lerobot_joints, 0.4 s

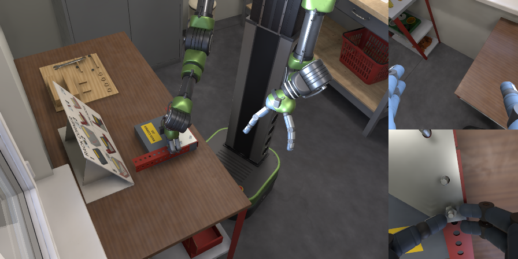R joints -26 33 44 -24 -108 -39, 557 -30 64, 1 2 -100, 44 90 2, 14, tips 0 -16 129, 12 16 131, -12 15 130. L joints 28 3 134 49 -108 80, 512 339 367, 62 16 -77, 12 -99 -11, 126, tips 0 75 145, 12 -74 147, -12 -74 147. Torso joints 773. Base. Camera 1267 600 1229, -54 -39 -74, -63 78 4
{"right_j1.pos": -26.3, "right_j2.pos": 33.2, "right_j3.pos": 44.2, "right_j4.pos": -23.6, "right_j5.pos": -108.4, "right_j6.pos": -38.6, "right_grip.pos": 11, "right_thumb_x.pos": 0.0, "right_thumb_y.pos": -16.2, "right_thumb_z.pos": 129.3, "right_index_x.pos": 11.5, "right_index_y.pos": 15.6, "right_index_z.pos": 130.7, "right_middle_x.pos": -11.5, "right_middle_y.pos": 15.2, "right_middle_z.pos": 130.2, "left_j1.pos": 28.2, "left_j2.pos": 3.0, "left_j3.pos": 134.1, "left_j4.pos": 48.6, "left_j5.pos": -108.0, "left_j6.pos": 80.3, "left_grip.pos": 100, "left_thumb_x.pos": 0.0, "left_thumb_y.pos": 75.2, "left_thumb_z.pos": 145.4, "left_index_x.pos": 11.5, "left_index_y.pos": -74.1, "left_index_z.pos": 146.5, "left_middle_x.pos": -11.5, "left_middle_y.pos": -74.1, "left_middle_z.pos": 146.5, "t1.pos": 772.7, "forward.pos": 0.0, "left.pos": 0.0, "turn_left.pos": 0.0}

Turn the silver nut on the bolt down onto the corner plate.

{"right_j1.pos": -30.2, "right_j2.pos": 21.0, "right_j3.pos": 63.7, "right_j4.pos": -40.0, "right_j5.pos": -86.0, "right_j6.pos": -86.3, "right_grip.pos": 5, "right_thumb_x.pos": 0.0, "right_thumb_y.pos": -11.7, "right_thumb_z.pos": 129.3, "right_index_x.pos": 11.5, "right_index_y.pos": 11.1, "right_index_z.pos": 130.8, "right_middle_x.pos": -11.5, "right_middle_y.pos": 11.2, "right_middle_z.pos": 130.2, "left_j1.pos": 28.2, "left_j2.pos": 3.0, "left_j3.pos": 134.1, "left_j4.pos": 48.6, "left_j5.pos": -108.0, "left_j6.pos": 80.3, "left_grip.pos": 100, "left_thumb_x.pos": 0.0, "left_thumb_y.pos": 75.2, "left_thumb_z.pos": 145.4, "left_index_x.pos": 11.5, "left_index_y.pos": -74.1, "left_index_z.pos": 146.5, "left_middle_x.pos": -11.5, "left_middle_y.pos": -74.1, "left_middle_z.pos": 146.5, "t1.pos": 772.7, "forward.pos": 0.0, "left.pos": 0.1, "turn_left.pos": 0.0}
